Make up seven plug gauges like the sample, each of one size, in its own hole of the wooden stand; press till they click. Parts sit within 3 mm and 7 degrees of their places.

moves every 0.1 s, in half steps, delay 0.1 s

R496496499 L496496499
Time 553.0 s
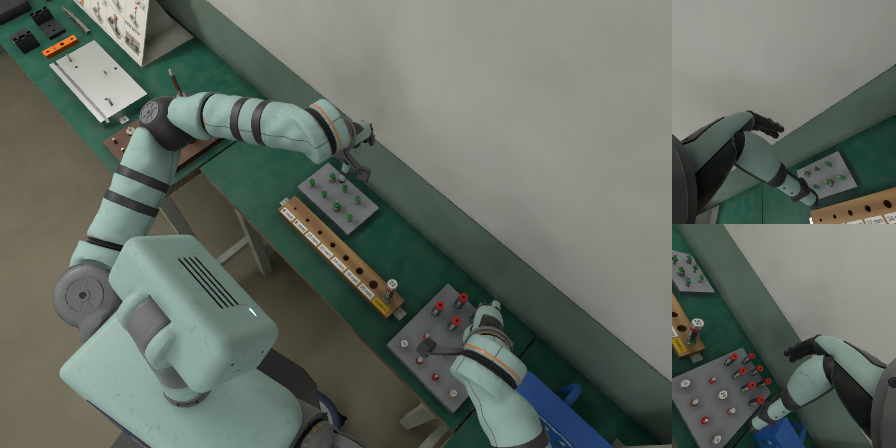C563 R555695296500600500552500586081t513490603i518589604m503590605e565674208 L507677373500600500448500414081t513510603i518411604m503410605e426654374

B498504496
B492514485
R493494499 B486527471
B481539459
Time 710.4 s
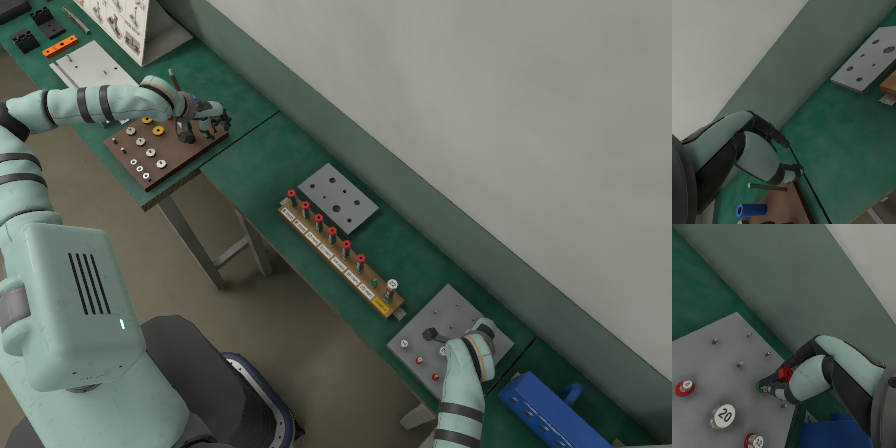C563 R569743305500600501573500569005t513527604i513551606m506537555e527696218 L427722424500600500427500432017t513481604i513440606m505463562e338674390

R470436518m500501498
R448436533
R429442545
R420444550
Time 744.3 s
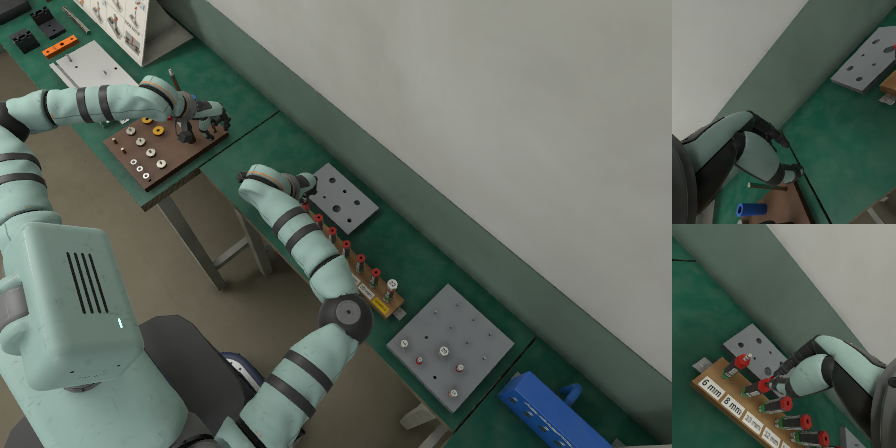C563 R480727380500600501573499569000t514532605i514547606m506538553e501686299 L427722424500600500427500432017t513481604i513440606m505463562e338675390

R500486496
R500486496
hold
hold
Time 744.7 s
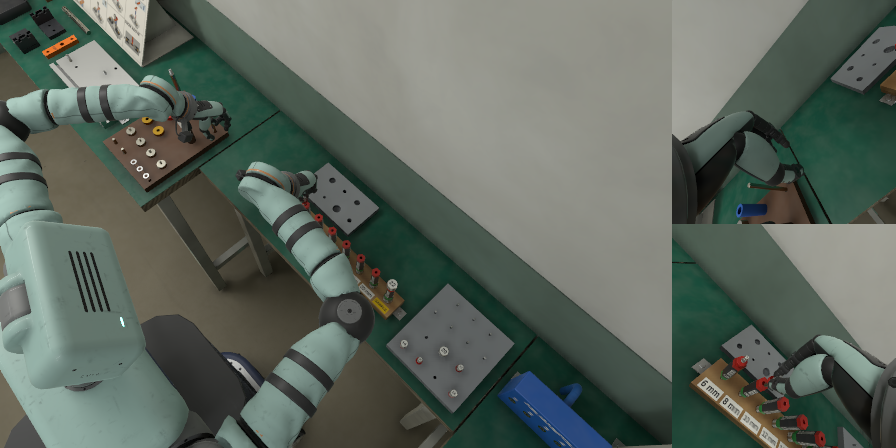C563 R480725380500600501573499569000t514532605i514547606m506538553e502685299 L427722424500600500427500432017t513481604i513440606m505463562e338674390

hold
hold
R500500500
R500504500
R501506498
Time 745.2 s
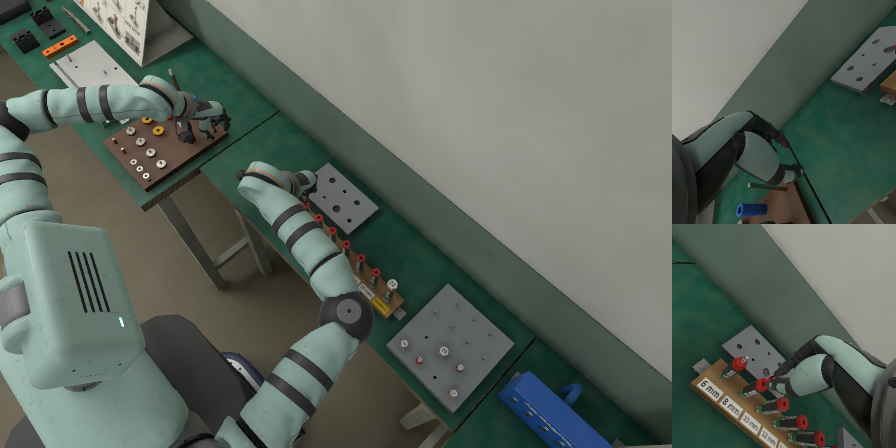C563 R480726380500600501573500569000t514532605i514547606m506538553e501685299 L427722424500600500427500432017t513481604i513440606m505463562e338674390

R501506498
R499506497
R499504497
R499502497
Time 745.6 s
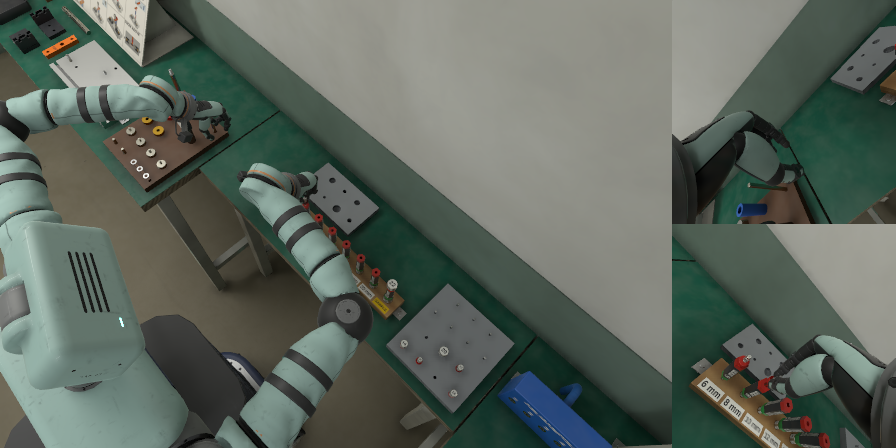C563 R480728381500600501573499569000t514532605i514547606m506538553e501686299 L427722424500600500427500432017t513481604i513440606m505463562e338674390

hold
hold
R500496496
Rt501511496i501490496
R500504496i501489496
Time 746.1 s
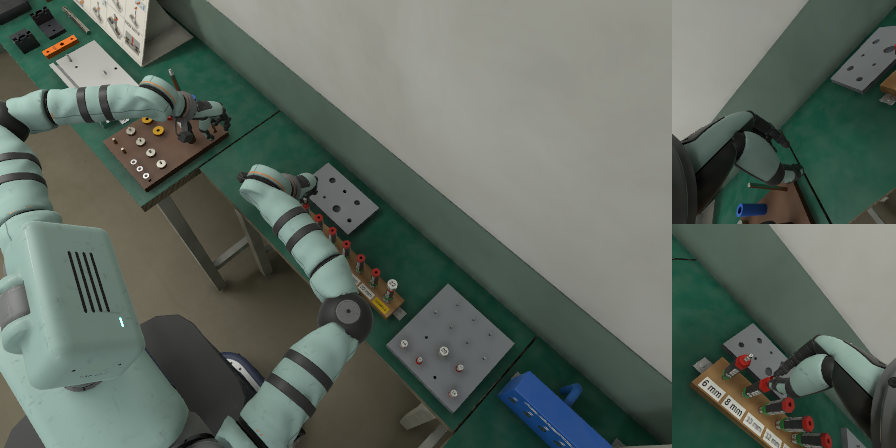C563 R480728381500600501573499569000t514532605i514547606m506538553e501687299 L427722424500600500427500432017t513481604i513440606m505463562e338674390

R500510496t501512496i501488496
R498512495
R498510495t501511496
R499510497
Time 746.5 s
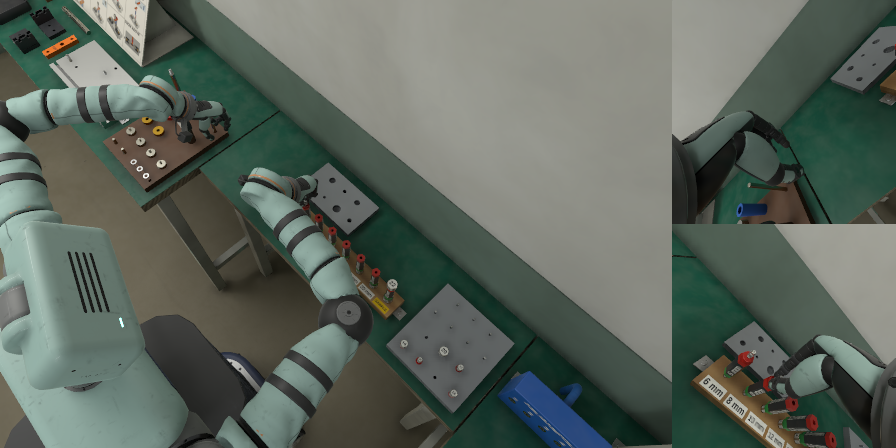C563 R480730380500600501573499569000t514532605i513547606m506538553e501688298 L427722424500600500427500432017t513481604i513440606m505463562e338674390

R499514497
R501514498
hold
R502508496
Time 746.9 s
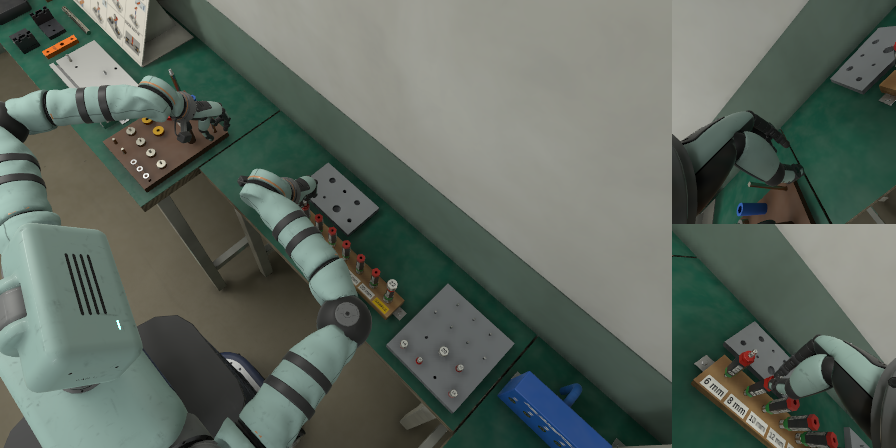C563 R480731380500600501573499569000t514531605i514546606m506538553e501688299 L427722424500600500427500432017t513481604i513440606m505463562e338675390

R500500496t500512495i502489495
R499490497
R499484497
R500482496
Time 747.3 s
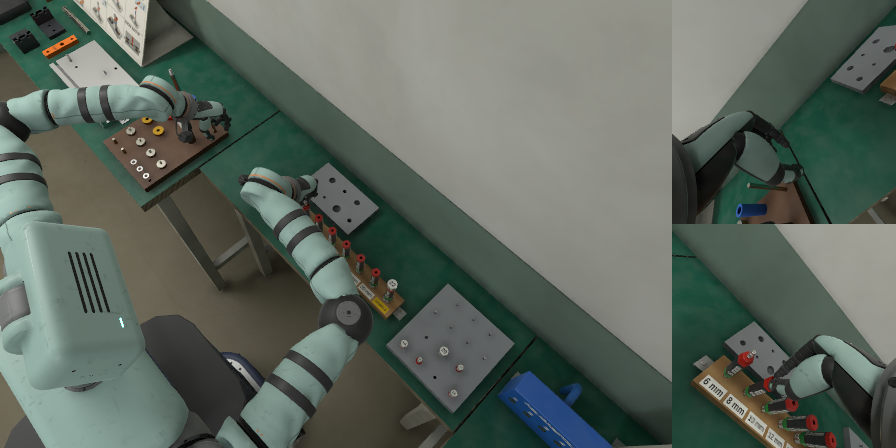C563 R480730380500600501573499569000t513531604i514546605m506538553e501688299 L427722424500600500427500432017t513481604i513440606m505463562e338675390

R498488495t500508498i501492498
Rt501506499i501495499m500500501
hold
Rm500499502
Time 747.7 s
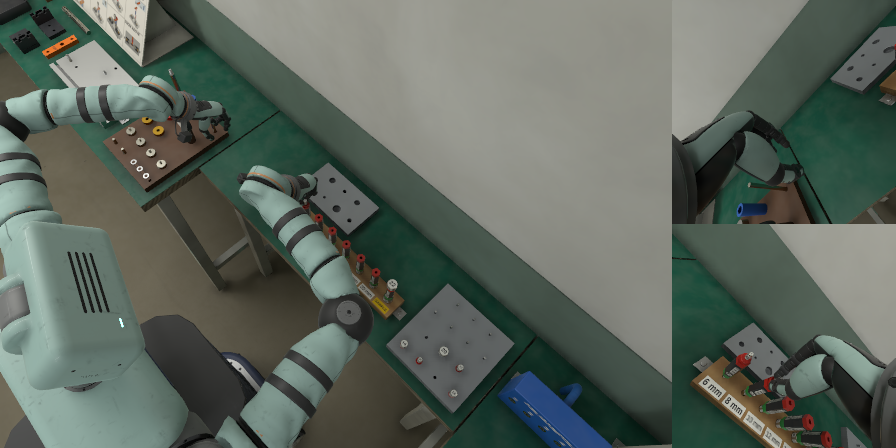C563 R480729380500600501573499569000t513531605i514546606m506538553e501687299 L427722424500600500427500432017t513481604i513440606m505463562e338674390

Rm500499502
hold
hold
R498500499
R499506502t501505498i501496498
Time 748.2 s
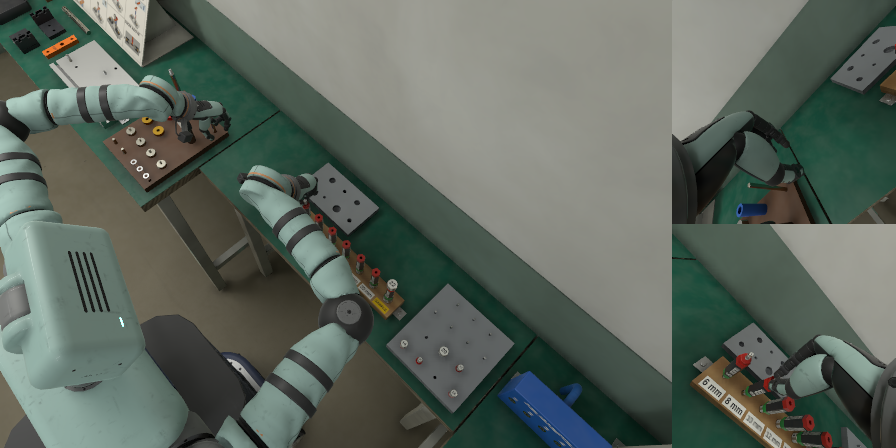C563 R480729380500600501573499569000t513531605i514546606m506537556e501687299 L427722424500600500427500432017t513481604i513440606m505463562e338674390

Rt500502500i500499500
Rt500499500i500501500
Rt500499500i500501500
Rt500497500i500503500m500500501
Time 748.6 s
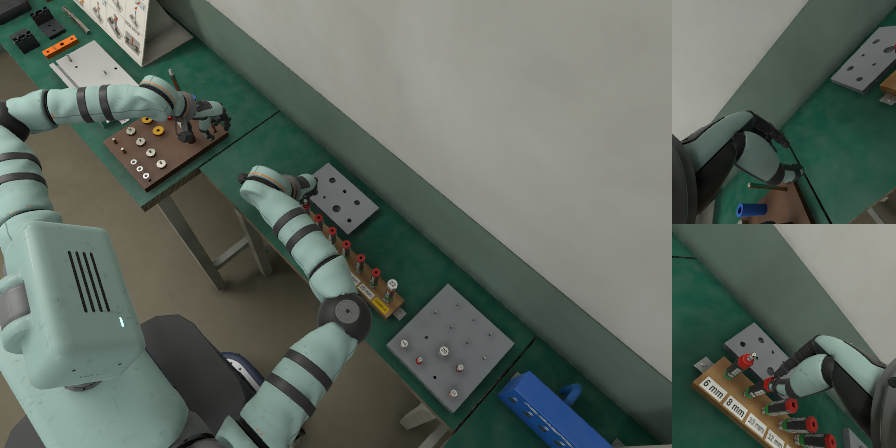C563 R480730381500600501573499569000t513531605i514547606m506537556e501688299 L427722424500600500427500432017t513481604i513440606m505463562e338674390

Rt500493500i499508500m500500503
Rt500491500i499510500m500500505
Ri499507499
Rm500499503
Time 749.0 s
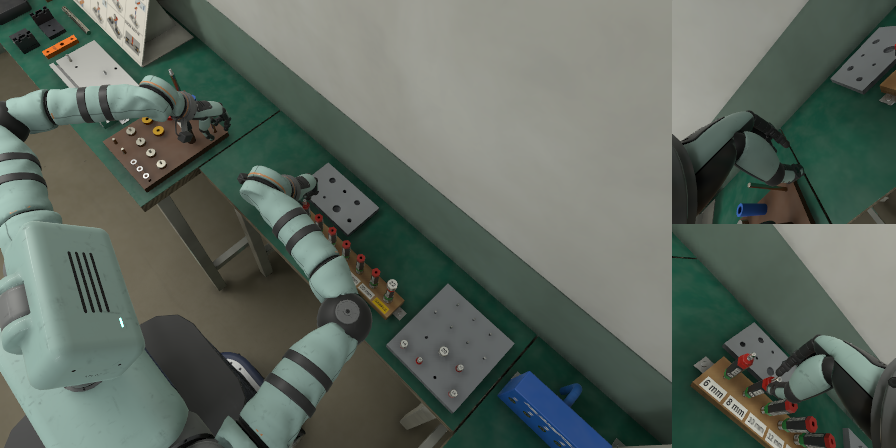C563 R480730381500600501573499569008t513525605i513554606m506537559e501687299 L427722424500600500427500432017t513481604i513440606m505463562e338674390

Rm500500502
Rt500500499
hold
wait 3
R505476487t500499500i500501500
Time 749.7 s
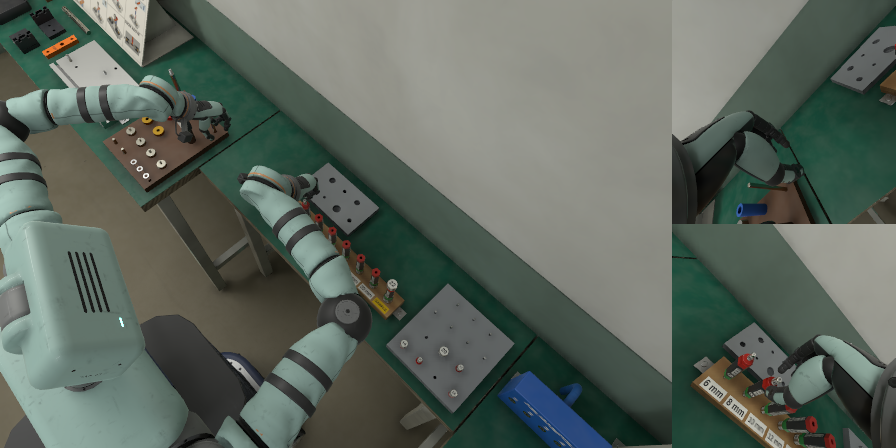C563 R480730381500600501573499569013t513522604i513557605m506537562e501687299 L427722424500600500427500432017t513481604i513440606m505463562e338674390

R515456472
R536464447
R556482424
R565494410
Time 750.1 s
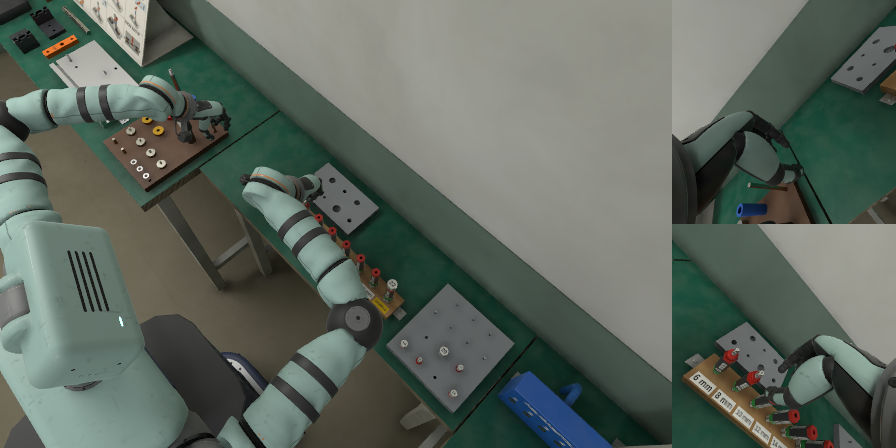C563 R485724373500600501573499569014t513521604i513558605m506537562e511684290 L427722424500600500427500432017t513481604i513440606m505463562e338674390

R565496410
R565498410
R564500410
R564498410
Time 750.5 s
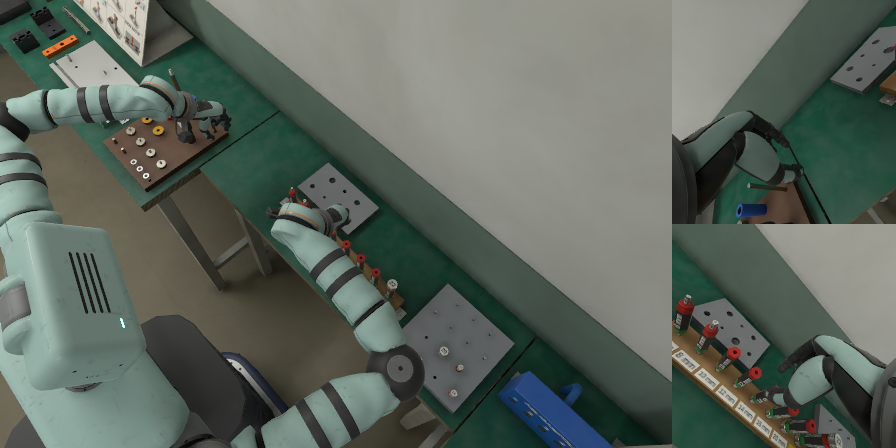C563 R498723356500600502573499569014t513521604i513558605m506537562e521685275 L427722424500600500427500432017t513481604i513440606m505463562e338674390

R565498410
R566500409
R566498409e518506393
R565502410
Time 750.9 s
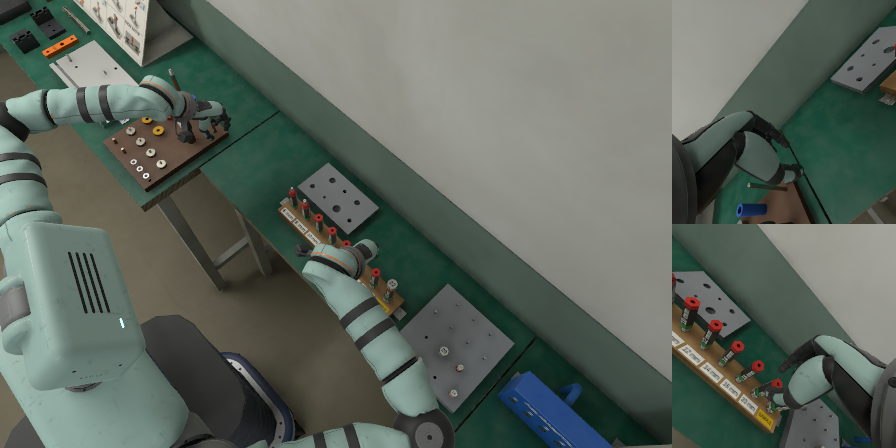C563 R512724336500600502573499569014t513521604i513558605m506537562e529684252 L427722424500600500427500432017t513481604i513440606m505463562e338674390

R564508412
R561522415
R559538418
R557548422
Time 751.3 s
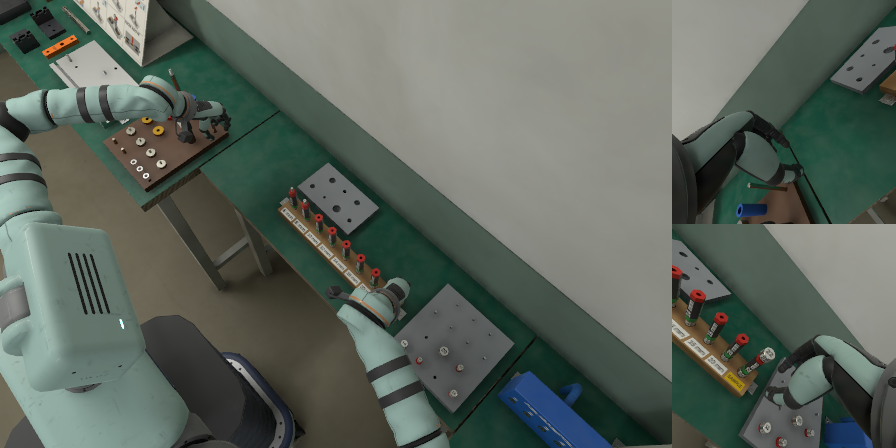C563 R527726317500600501573499569014t513521604i513558605m506537562e529685228 L427722424500600500427500432017t513481604i513440606m505463562e338674390

R556550424
R549548431
R542546441
R525542463
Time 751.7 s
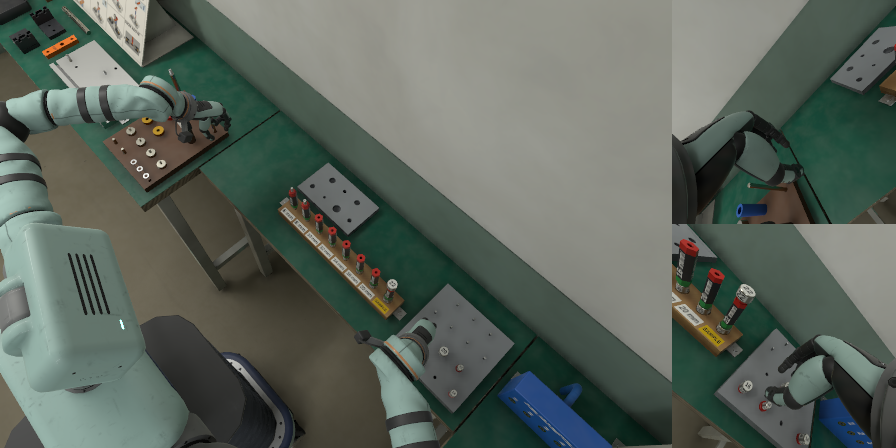C563 R539738301500600501573499569014t513521604i513558605m506537562e524684210 L427722424500600500427500432017t513481604i513440606m505463562e338674390

R509538484
R502524496
R498508499
R498500499
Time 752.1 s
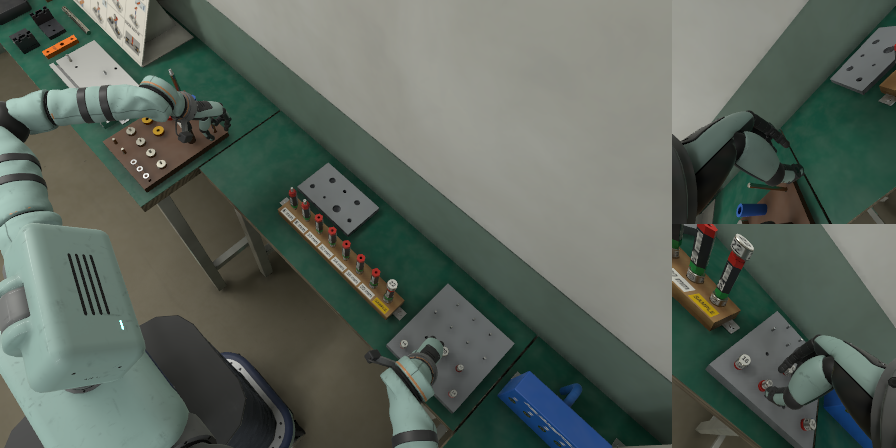C563 R543746296500600501573500569014t513521604i513558605m506537562e523686206 L427722424500600500427500432017t513481604i513440606m505463562e338674390

hold
hold
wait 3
R497498501
hold
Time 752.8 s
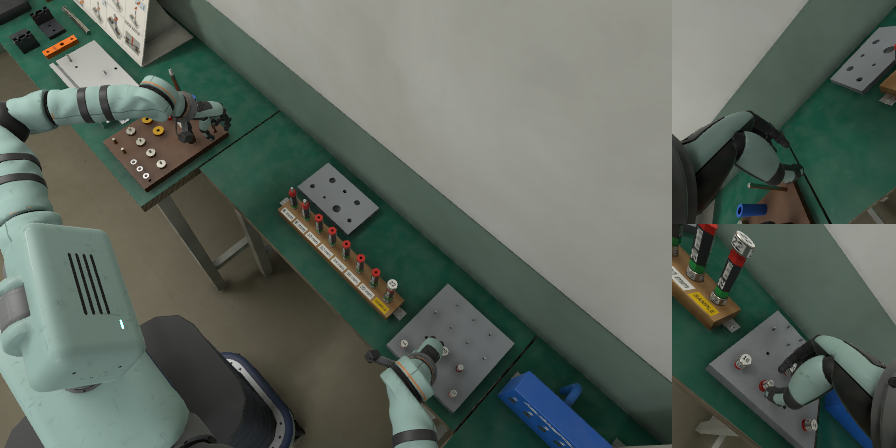C563 R542747296500600501573499569014t513521604i513558605m506537562e523686206 L427722424500600500427500432017t513481604i513440606m505463562e338674390

hold
hold
R497514496
R497528496t500502500i500499500
R499520497i500498500
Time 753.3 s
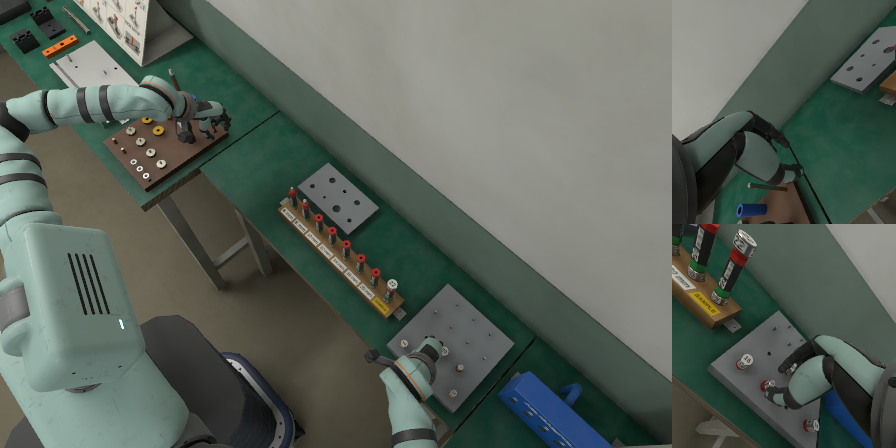C563 R542749296500600501573500569014t513521604i513558605m506537562e523688207 L427722424500600500427500432017t513481604i513440606m505463562e338674390

R498506499t500506499i500494499m500500498
Rt499500500i499500500m499500500
Rt500504499i500497499
Rt500497501i500502501m500500501
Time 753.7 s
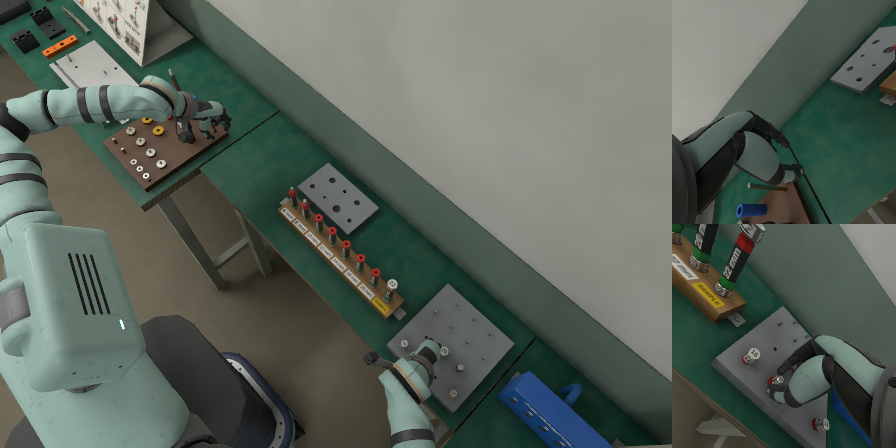C563 R542751296500600501573500569009t513524604i513555605m505537561e523689207 L427722424500600500427500432017t513481604i513440606m505463562e338674390

Rt500502500i500498500
R499498497t500506499i501494499m500500498
Rt500499500i500501500m500500501
R498496495m500500501
Rt500499501i500501501
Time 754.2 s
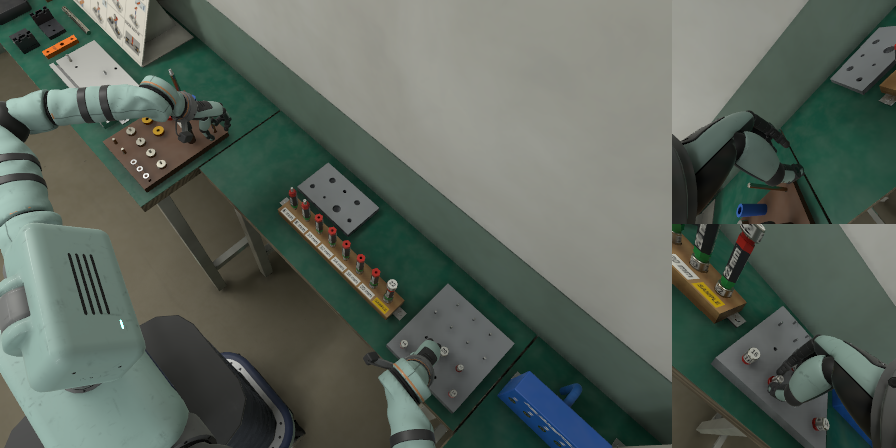C563 R542751296500600501573499569007t513526604i513553605m505537562e523689206 L427722424500600500427500432017t513481604i513440606m505463562e338674390

Rt500503501i500497501
Ri500496500
Rt500505500i500494500
Rt500506500i501494500
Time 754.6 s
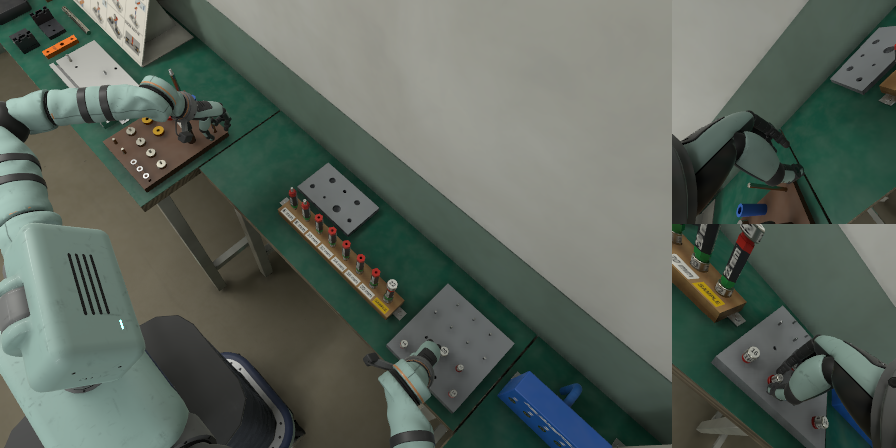C563 R542751295500600501573499569005t513527605i513552606m505537562e523688206 L427722424500600500427500432017t513481604i513440606m505463562e338674390

Rt500505500i501494500
Rt500502499i500497499
Rt501506497i501493497m500500499
Rt501510496i502490496m500500497
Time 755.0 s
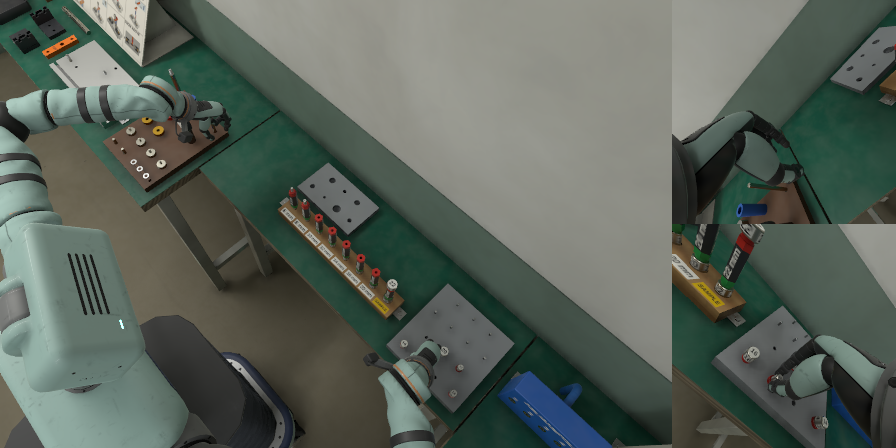C563 R542751295500600501573499569001t513529605i513549606m505537562e523688206 L427722424500600500427500432017t513481604i513440606m505463562e338674390

Rt501511496i502489496
Rm500500497
Rm500500497
hold
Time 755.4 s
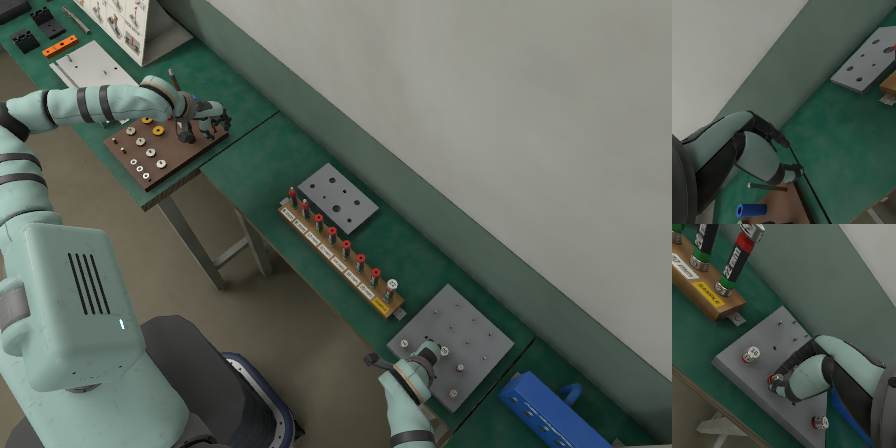C563 R542751295500600501573499569000t513530604i514548605m505537559e523688206 L427722424500600500427500432017t513481604i513440606m505463562e338674390

hold
R498478499m500500497
R498460499
R493446505
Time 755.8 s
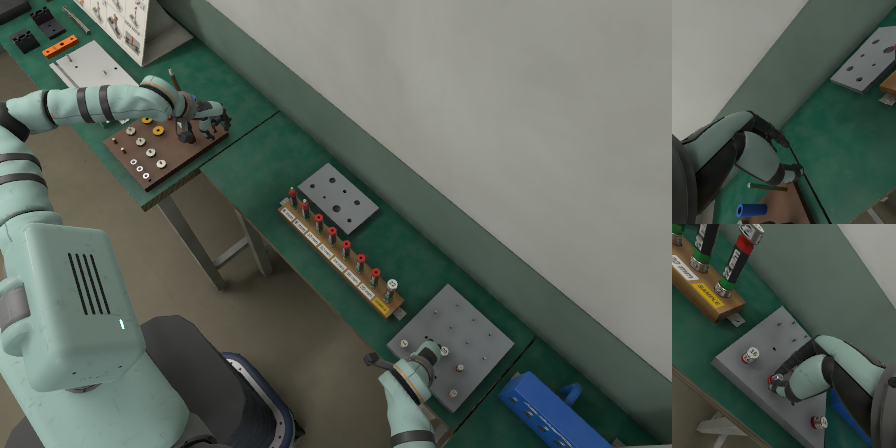C563 R542748296500600501573499569000t513530604i514548605m505537556e523686206 L427722424500600500427500432017t513481604i513440606m505463562e338674390

R484436516m500500498
R469434540
R454436562
R446438573
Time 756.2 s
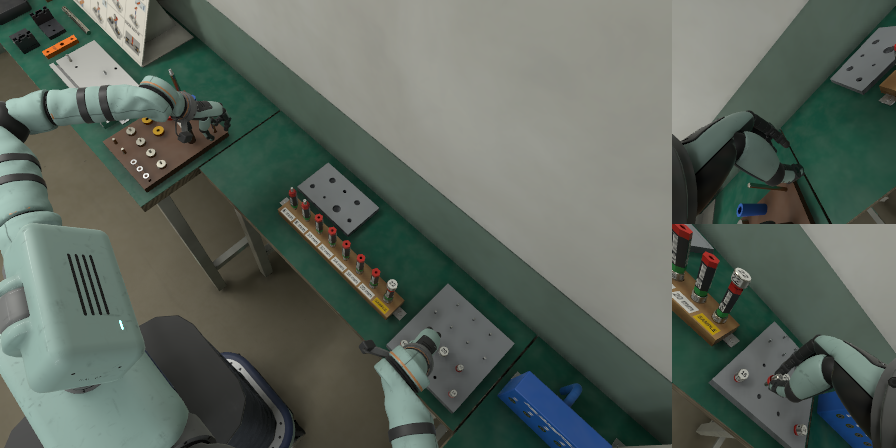C563 R538737300500600501573499569000t513530604i514548605m506537554e524684209 L427722424500600500427500432017t513481604i513440606m505463562e338674390

R442440576e524498589
R441444577
R439452581
R436468583
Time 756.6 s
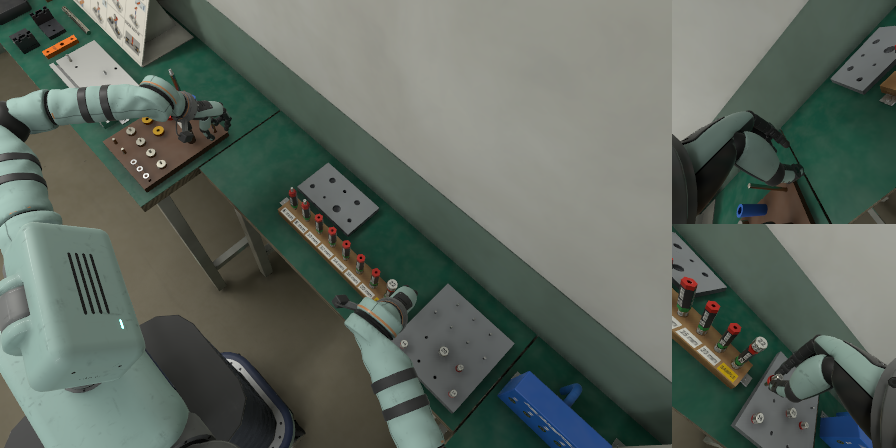C563 R526724317500600501573500568000t513530604i514548605m506537553e529683228 L427722424500600500427500432017t513481604i513440606m505463562e338674390

R435482585
R436488586
R436490588
R434490587
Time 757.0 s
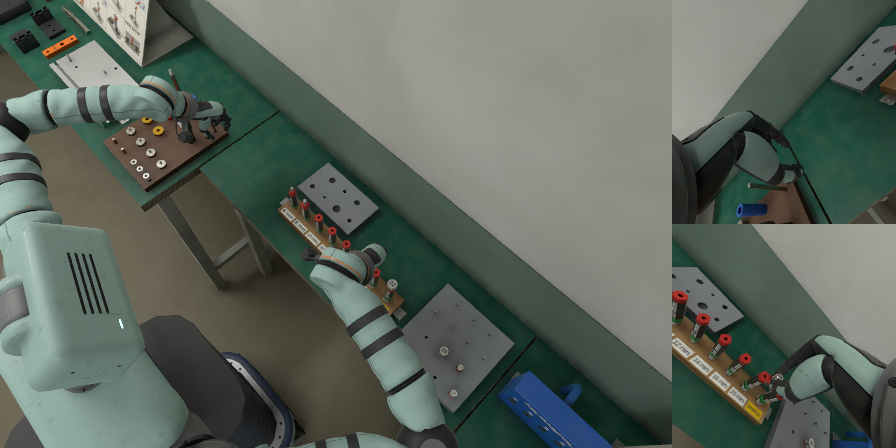C563 R511719340500600500573500569000t513530604i514548605m506537553e527682260 L427722424500600500427500432017t513481604i513440606m505463562e338674390

R434490587
R435490585
R436492583
R442502576
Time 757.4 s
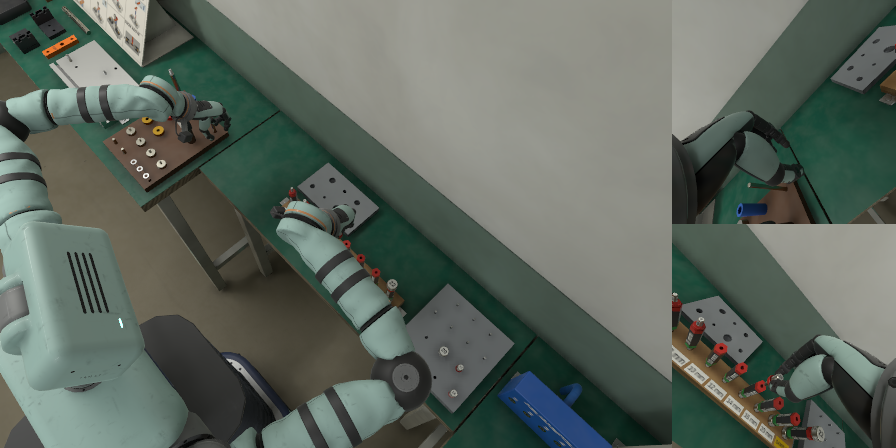C563 R498718357500600500573500568000t513530604i514548605m506537553e520680277 L427722424500600500427500432017t513481604i513440606m505463562e338674390

R454514563
R473528537
R491534511
R501524498
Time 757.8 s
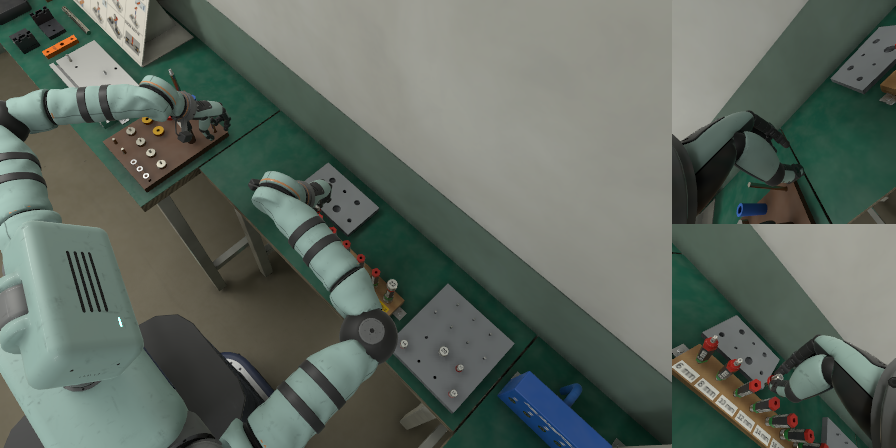C563 R487723372500600500573500568000t513530604i514548605m506537553e510683291 L427722424500600500427500432017t513481604i513440606m505463562e338674390

R502510496
hold
hold
hold
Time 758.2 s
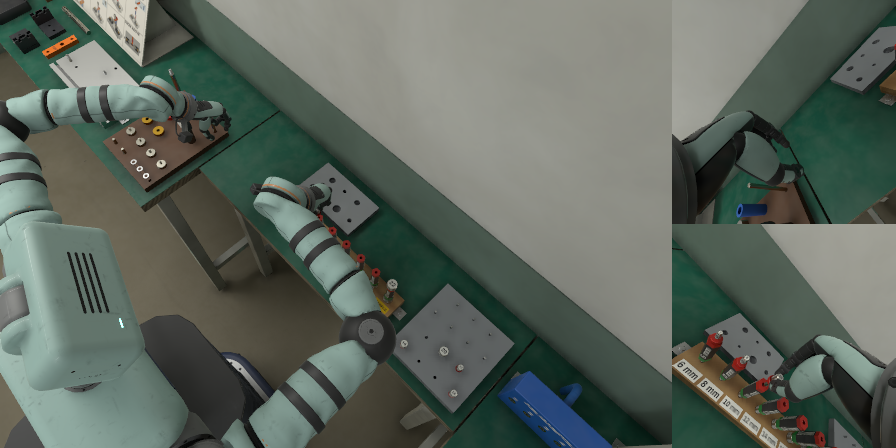C563 R488725372500600501573499569000t513530604i514548605m506537553e510685291 L427722424500600500427500432017t513481604i513440606m505463562e338674390

hold
hold
Rt502510497m500501499
R501496494
hold
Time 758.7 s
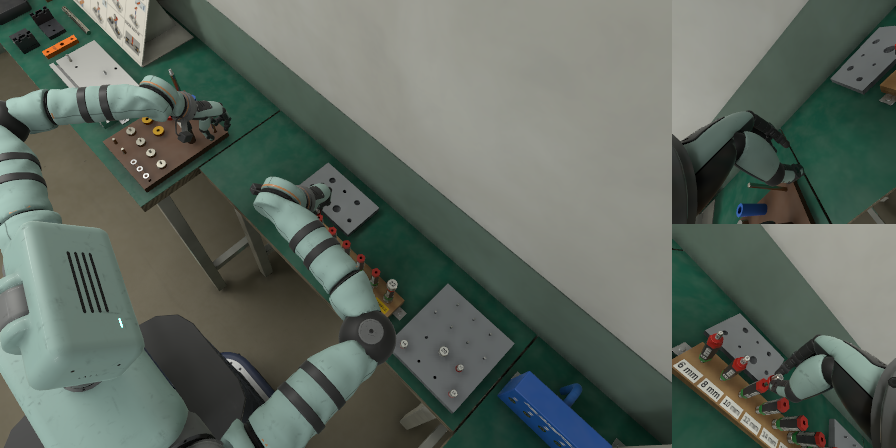C563 R488725372500600501573499569000t513530604i514548605m506537553e510685291 L427722424500600500427500432017t513481604i513440606m505463562e338674390

hold
hold
hold
hold
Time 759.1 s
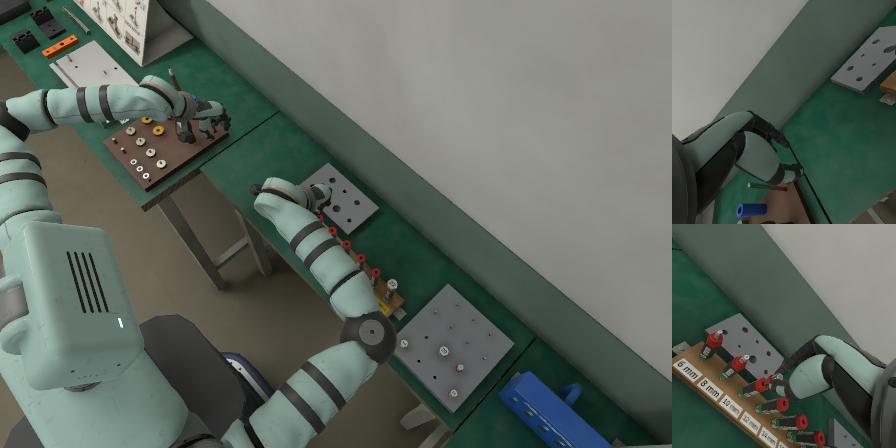C563 R488725372500600501573499569000t514530604i514548605m506538552e510685291 L427722424500600500427500432017t513481604i513440606m505463562e338674390

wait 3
R501500498
R503504499
R501506498
R499508497
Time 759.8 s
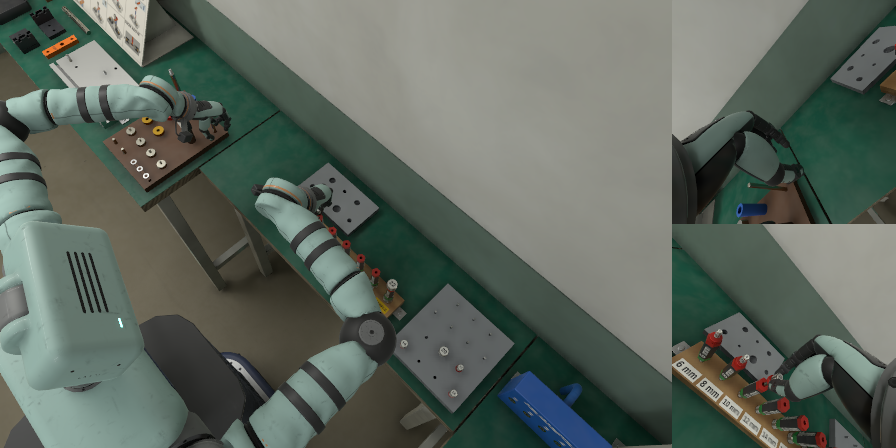C563 R488727372500600501573500569000t514530604i514548605m506538552e510685291 L427722424500600500427500432017t513481604i513440606m505463562e338674390

R499506497
R499504497
R499502497
hold
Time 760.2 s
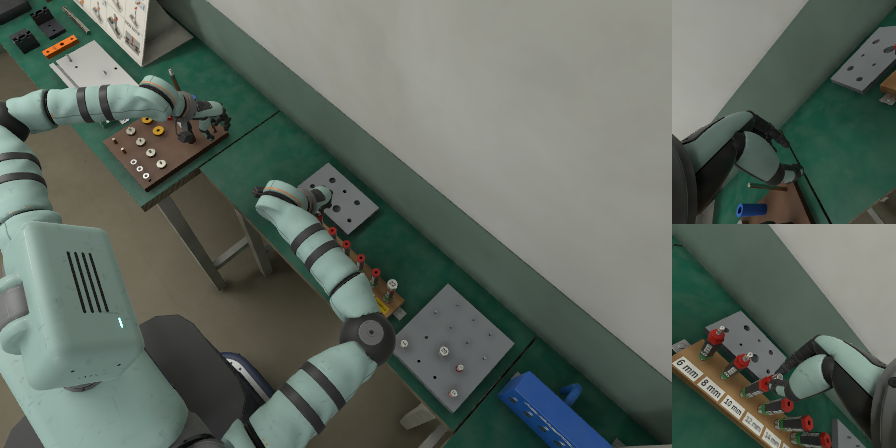C563 R488728372500600501573500569000t514530604i514548605m506538552e510686291 L427722424500600500427500432017t513481604i513440606m505463562e338674390

hold
R500502496t501512496i502487495
R501510494t501514495i502484494
R501512494t501515494i503484493
R500510496i503484493
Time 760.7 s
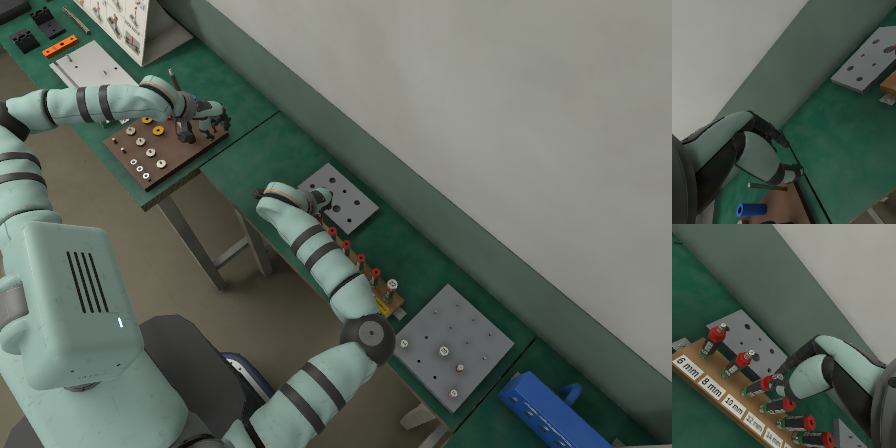C563 R488730372500600501573500569000t514530604i513548605m506538552e510688290 L427722424500600500427500432017t513481604i513440606m505463562e338674390

R498510495
R499512497
R501514498
hold
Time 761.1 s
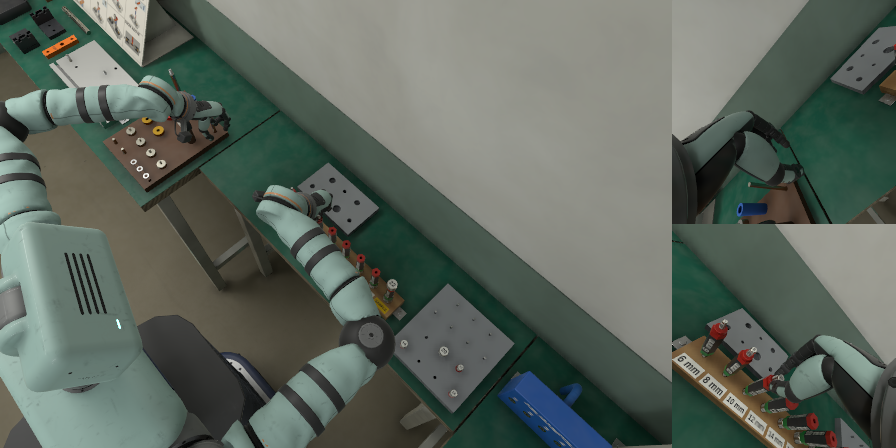C563 R488731372500600501573499569000t512530604i514546605m506538552e510688290 L427722424500600500427500432017t513481604i513440606m505463562e338674390

R500506496
R500498496
R502490496
R499482497
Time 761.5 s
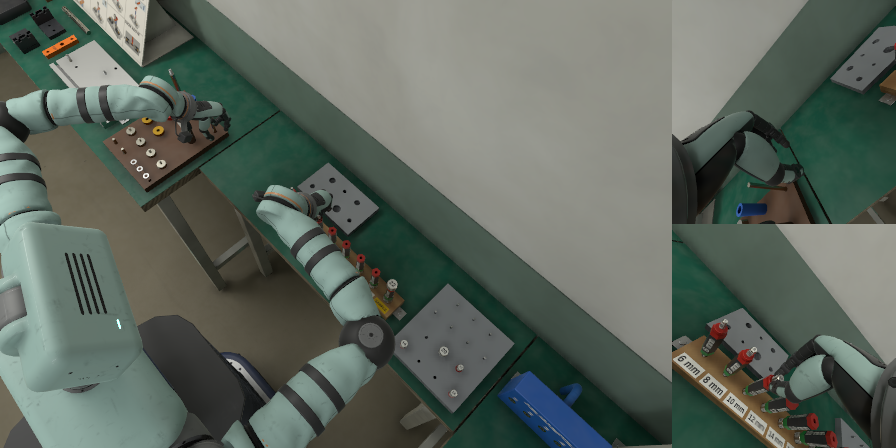C563 R488731372500600501573499569000t513530604i514546605m506538552e510688290 L427722424500600500427500432017t513481604i513440606m505463562e338675390

R497482496t503517494i502486494
hold
hold
hold
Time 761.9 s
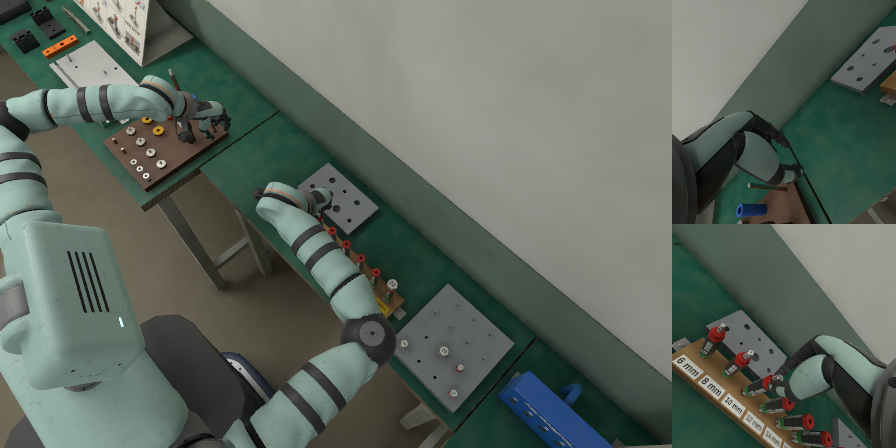C563 R488729371500600501573499569000t513530604i513547605m506538552e510687290 L427722424500600500427500432017t513481604i513440606m505463562e338674390

hold
hold
R499500497
R501506498t501512496i502489496
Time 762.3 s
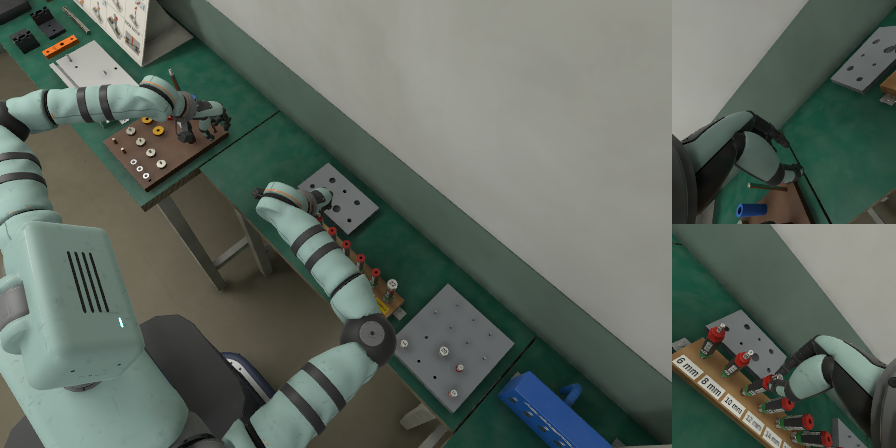C563 R488729372500600501573499569000t514530604i513547605m506538552e510687290 L427722424500600500427500432017t513481604i513440606m505463562e338674390

R501504498t501504499i501496499
Rt500499500i500501500
Rt500499500
Rt500498500i500501500
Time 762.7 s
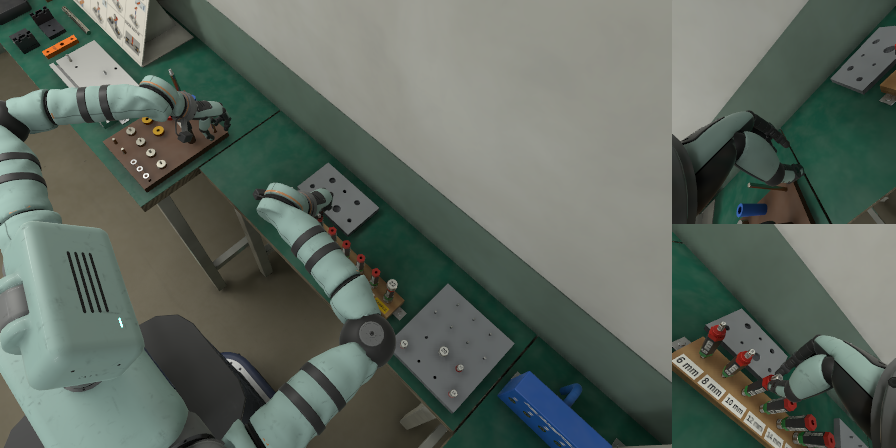C563 R488730372500600501573499569001t514529604i514548606m506538552e510688290 L427722424500600500427500432017t513481604i513440606m505463562e338674390

Rt500498500i500502500
Rt500495500i499506500m500500501
Rt499493500i499508500m500500502
R499498497m500499506
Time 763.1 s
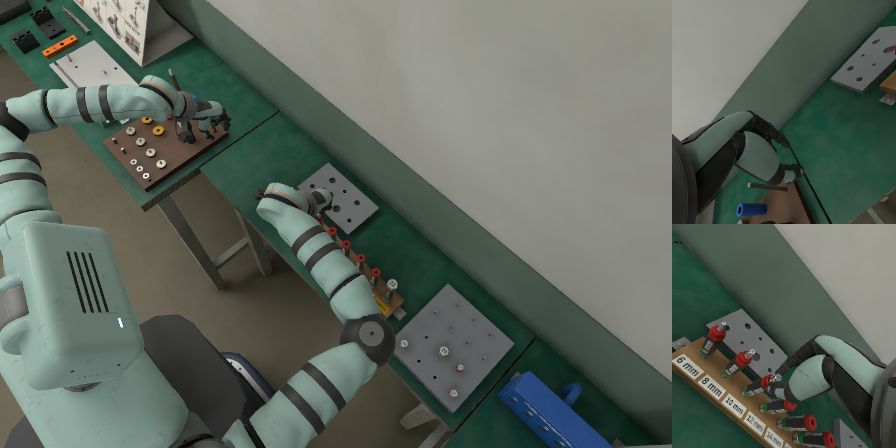C563 R488730372500600501573499569008t514525605i513553605m506538553e510688290 L427722424500600500427500432017t513481604i513440606m505463562e338674390

Rt499497500i500504500m500497505
Rm500499505
Rm500501503
Rm500501503
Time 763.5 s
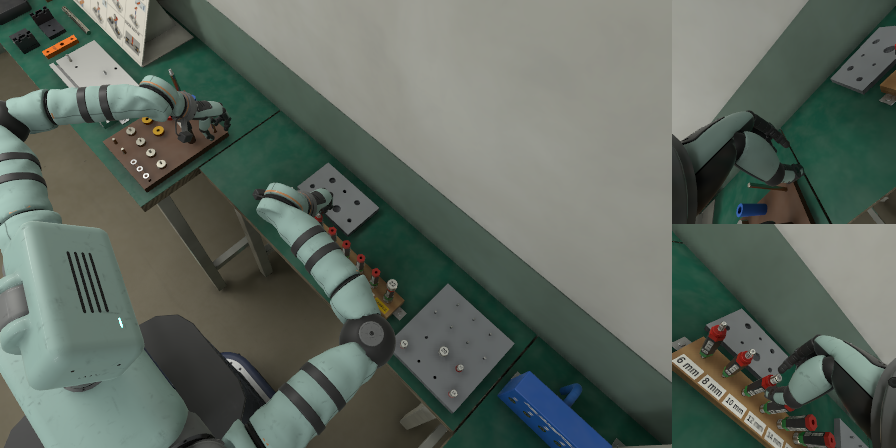C563 R488730372500600501573499569013t513521605i513558605m506536558e510688290 L427722424500600500427500432017t513481604i513440606m505463562e338674390

hold
Rm500500502
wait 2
R509476487t500499500i500501500
R523458471
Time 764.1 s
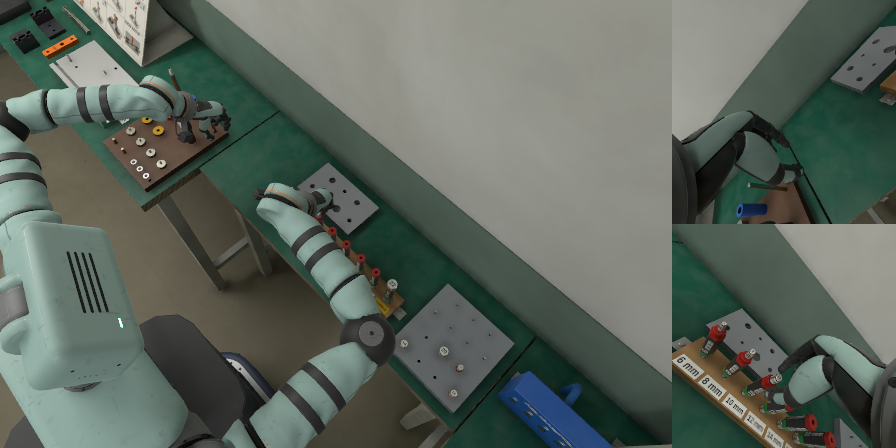C563 R488730372500600501573499569014t513520605i513558605m506537562e510688290 L427722424500600500427500432017t513481604i513440606m505463562e338674390

R545468447
R565486428
R574494420
R578496417
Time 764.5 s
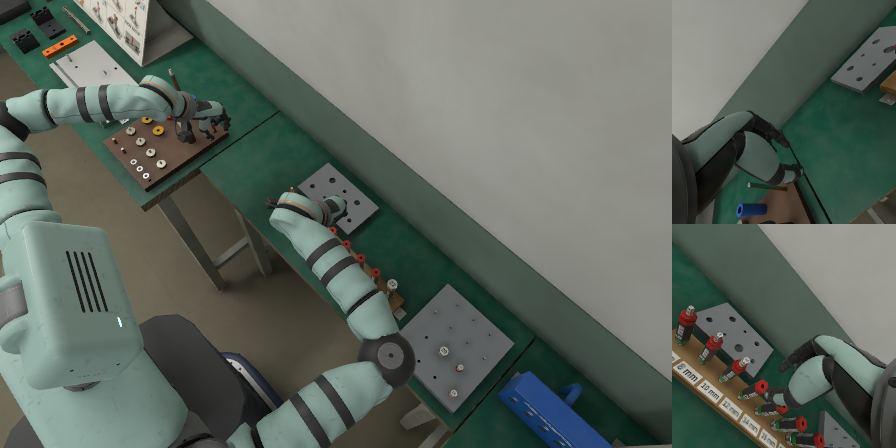C563 R499724359500600502573499569016t513520605i513559605m506537562e521685274 L427722424500600500427500432017t513481604i513440606m505463562e338674390

R576500416e540512408
R575500418
R575498418
R576498416
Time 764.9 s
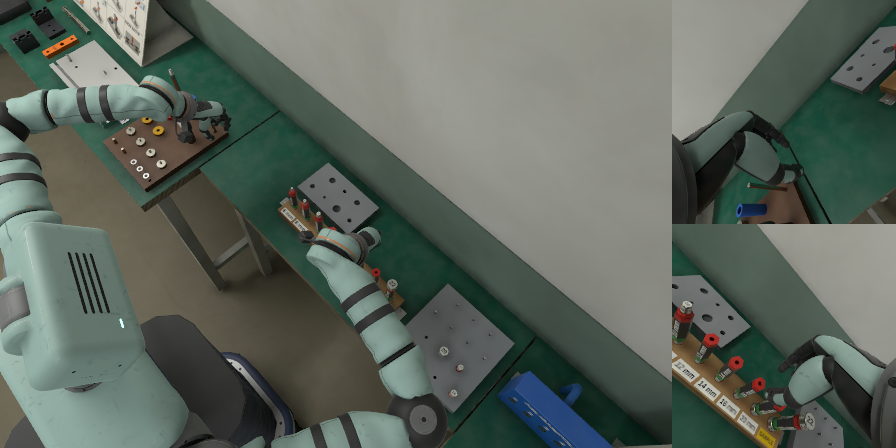C563 R514724344500600502573499569016t513520605i513559605m506537562e528686258 L427722424500600500427500432017t513481604i513440606m505463562e338674390

R575502418
R574508420
R573518422
R572528423
